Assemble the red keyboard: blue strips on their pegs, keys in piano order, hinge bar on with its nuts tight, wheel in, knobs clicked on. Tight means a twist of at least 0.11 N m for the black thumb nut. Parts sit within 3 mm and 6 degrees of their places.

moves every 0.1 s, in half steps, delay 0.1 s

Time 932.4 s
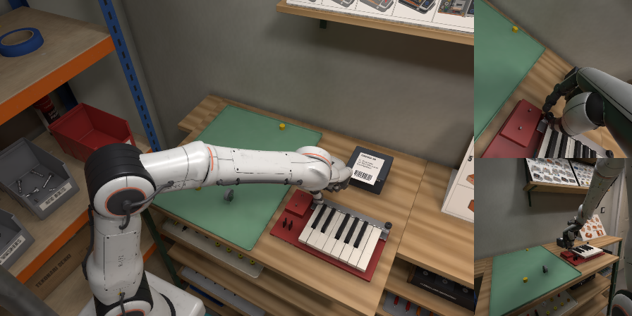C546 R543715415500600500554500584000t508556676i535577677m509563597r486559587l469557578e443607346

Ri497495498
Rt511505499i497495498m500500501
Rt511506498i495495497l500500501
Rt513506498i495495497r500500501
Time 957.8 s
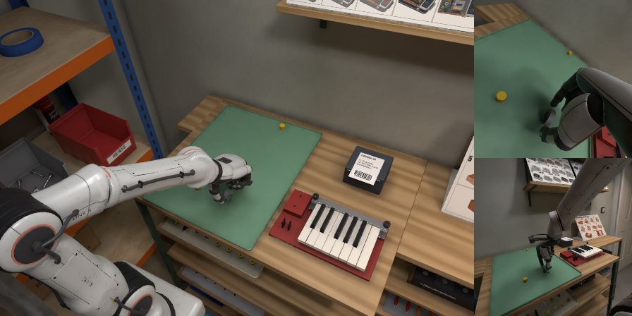C546 R475721427500600500552500585030t521531676i522603678m509562606r486557594l470556584e410605323

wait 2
R500500500
Rt500504500i499497500
Rt500509500i499492500
Rt500512500i500488500
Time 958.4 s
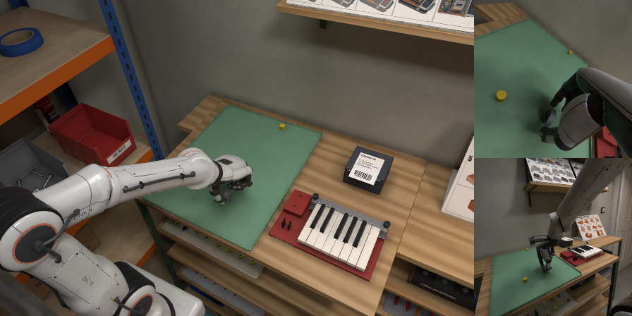C546 R475721427500600500552499585028t521532676i521602678m509562605r486557594l470556584e410605323

Rt500507500i500491500
Rt500502499i500497499m500500499r500500499l501500499
Rt501505498i501494498m500500496r500500496l501500496
Rt501508497i501492497m500499495
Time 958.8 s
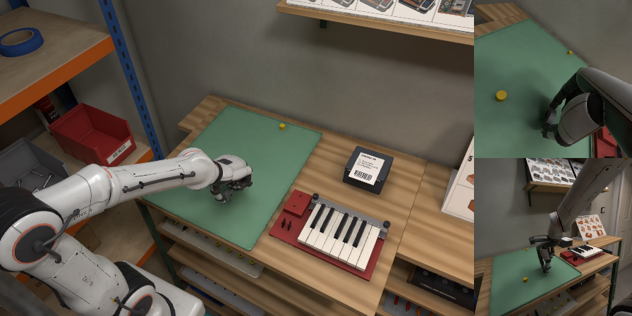C546 R475721427500600500552499585019t521538676i522595678m509562604r486557592l470556583e410605323

Rt501509498m500500495r500500496l501501496
Rt501510498i501492498m500500495r500500496l501501496
Rm500500496r500500496
Rm500500496r500501496l500501497
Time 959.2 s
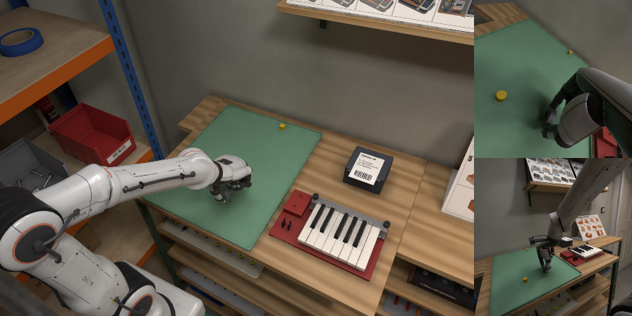C546 R475721427500600500552499585018t522539676i522595678m509562598r486557587l470557578e410605323

Ri501491498m500500496r500501496l500501497
hold
Rm500500496r500501496l500501497
R502500500
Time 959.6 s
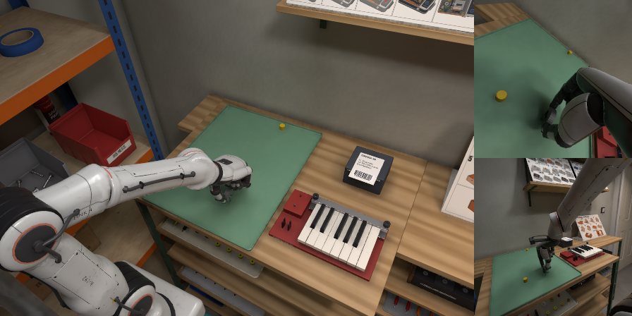C546 R475721427500600500552499585018t522539676i522595678m509562593r486558583l470558575e410605323

Rm500501497r499501497l500501498
hold
Rm500502498r499502499l500501499
hold
R500486500
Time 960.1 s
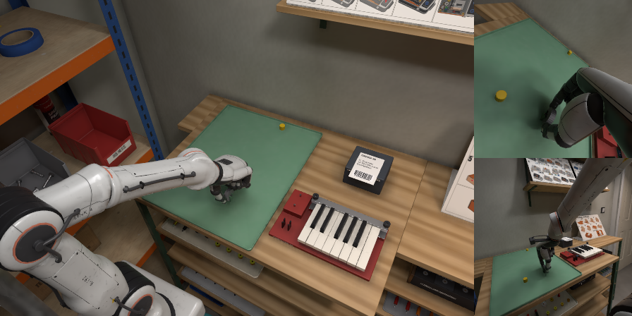C546 R475721427500600500552500585019t522539676i522594678m509564590r486560580l469560572e411605323

R500464500
R511442491502500500500
R531430476502500504500
R554436461503500506500
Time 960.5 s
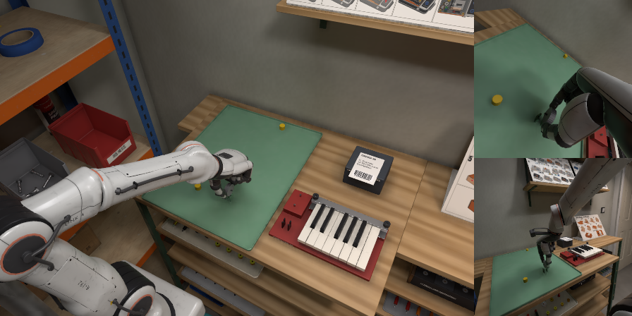C546 R480708424499600502553498585019t522539676i522595678m509564589r486560580l469560572e406606319

R574458448503500510500
R585480441505502511500
R591492436505502511500
R592498434505502509500
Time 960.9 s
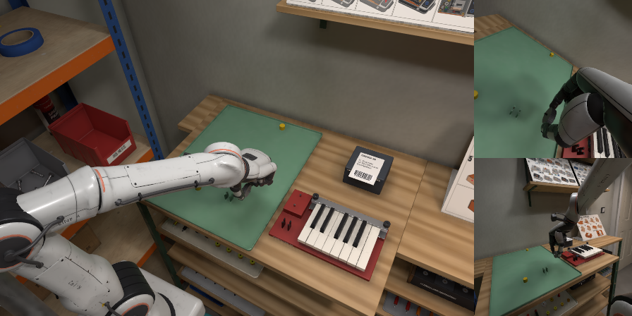C546 R495704413492599507553499585019t522539676i522594678m509564589r485560580l469560572e405605326

R592502434505502509500
R589508436503502510500
R585516439503502508500
R568524451503502506500
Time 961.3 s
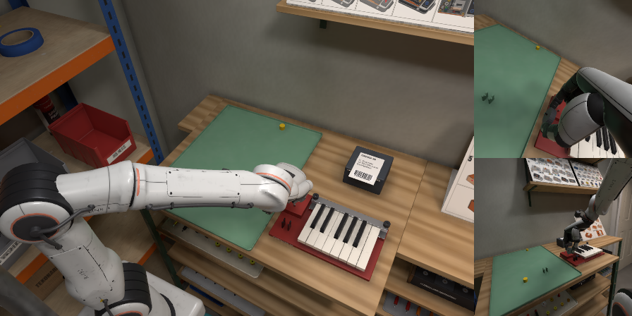C546 R516706398484598512554499584019t522539676i522594678m509564589r485560580l469560572e419604335

R539530471
R517528488
hold
hold
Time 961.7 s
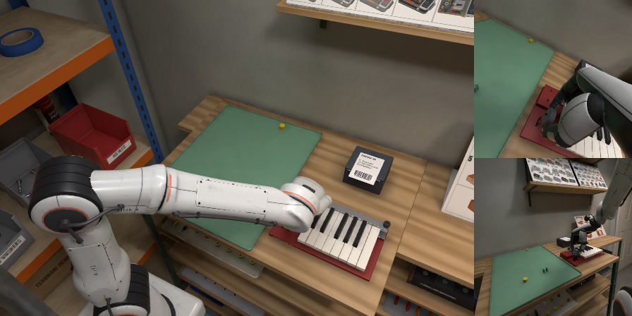C546 R520711396483598512555499584019t522539676i522594678m509564589r485560580l469560572e426604337

R498498498
hold
R498500498
R494502499498498500500
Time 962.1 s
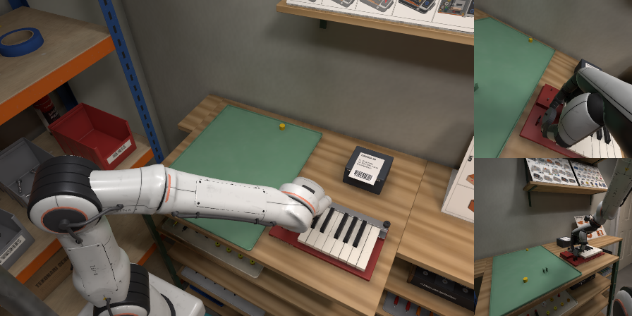C546 R520711395484598512555499584019t522539676i522594678m509564589r485560580l469560572e426604337

R492504499498496500500
R494504499
R498506498
R502504498
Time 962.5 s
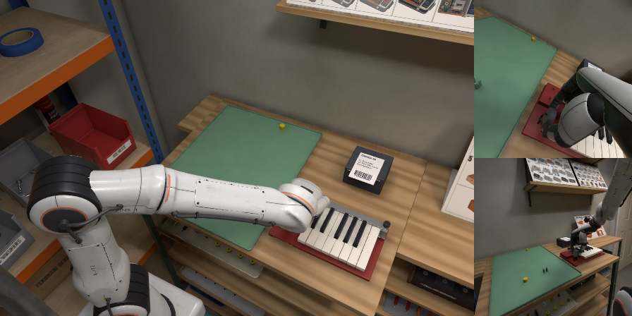C546 R519712395483598511553500585019t522539676i522594678m509564589r485560580l469560572e426604337

R502502498500500498500
R500500500497500494500
R496502502495500491500
R492502503493500489500
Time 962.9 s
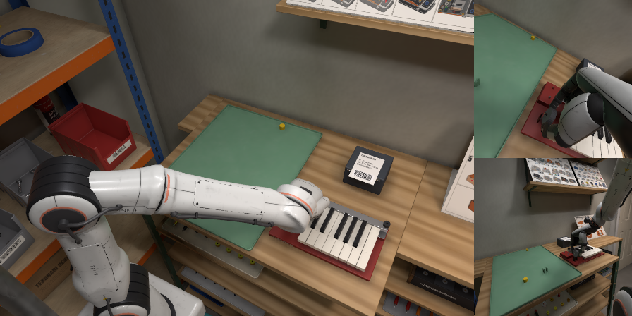C546 R519712395487599509553500585019t522539676i522594678m509564589r485560580l469560572e424604336

R490504503490500487500
R491502505490500483500
R491502505490500483500
R494504503494500487500
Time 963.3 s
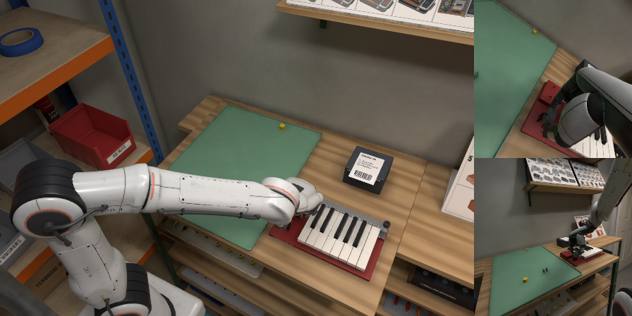C546 R518713396498600501553500585019t522539676i522595678m509564589r485560580l469560572e418604335

R496508501497500492500
R498508500
R498510500
R500510500
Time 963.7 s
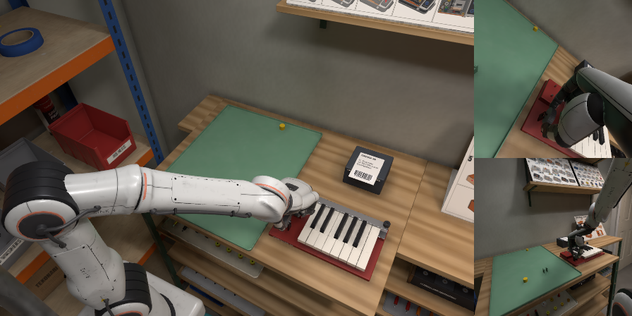C546 R518715396501600500553500585019t522539676i522595678m509564589r485560580l469560572e417604334

R502508500
R500504500
R498504498
R498504498
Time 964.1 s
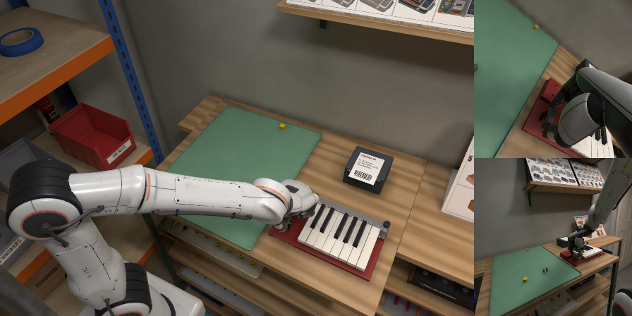C546 R518717396501600500553500585019t522539676i522595678m509564589r485560580l469560572e418604335

R500506500
R500510500
R500512500
R500508498
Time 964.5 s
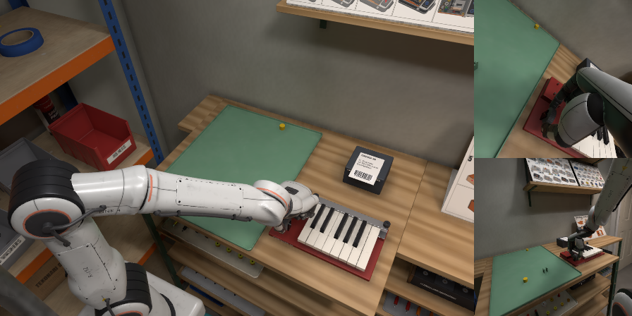C546 R518719396501600500553500585019t522539676i522595678m509564589r485560580l469560572e419604335

R500504498
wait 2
Rt500504499i500496499
R498500500t500499500i500499500
Ri500501500
R500498498t500498500i500502500
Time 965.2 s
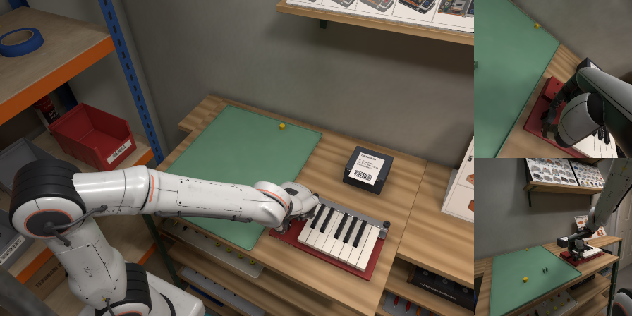C546 R518719396501600500553499585021t521538676i521596678m509564589r485560580l469560572e419604335

Rt500498500i500502500
R500494500t500497500i500502500
R500476500i500502500
R498458500t500498500m500499503r500499502l500499502
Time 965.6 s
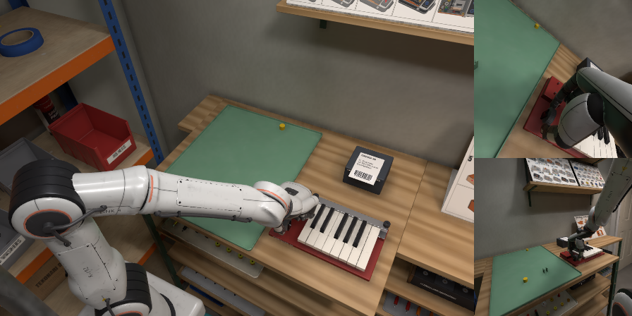C546 R518718396501600500553499585024t521536676i521598678m509564589r486560580l469560572e418604335

R498454500t500498500m500499508r500499505l501497504
R500464500t500498500i500501500m500499508r500499505l501497508
R500480500i500501500m500500509r500498509l501499504
Rt500498500i500501500m500500503l500500502
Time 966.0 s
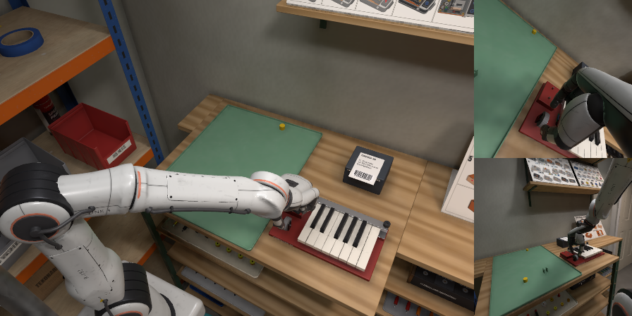C546 R518710396502600500553499585026t521533676i521600678m509563597r486559585l469557578e414604333

Rt500499501m500500503r500499507l500500502
Rm500500503r500500503
R498496500t500502500i500498500m500499506r500500503l501499505
R487482508t500505500i500496500l501499504
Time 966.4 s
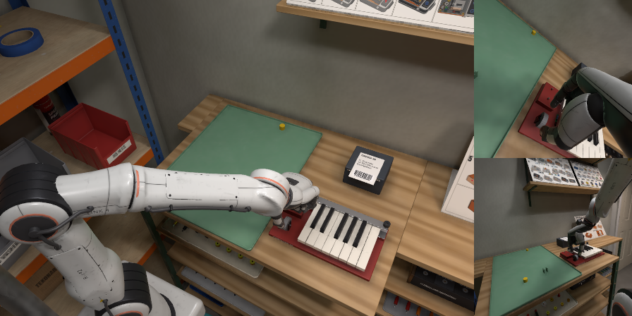C546 R518709396501600500553499585028t521532677i521601678m509562602r486557593l469557581e414604333

R472470518500502500500
R444472535500508502500t500499500i500499500
R421480548498514502500t501507499i501493499m500500499r500500498l501500499
R418490553498516500500t500501500i499499500m499500500r500500499l501500500
